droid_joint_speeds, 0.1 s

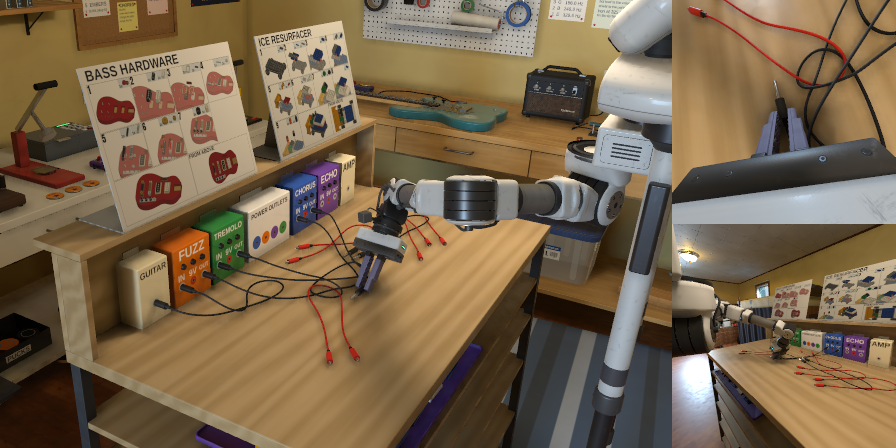R joints -67 101 106 121 114 99 -138, 659 205 866, 6 61 -79, 100 -10 0, 12. Torso joints 620. Base. Camera 67 1454 1600, 44 -81 -39, -87 -49 3

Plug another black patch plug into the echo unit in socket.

[-0.05, 0.02, 0.00, -0.01, 0.01, -0.03, 0.05, 0.85, 0.000, 0.000, 0.000, 0.00]
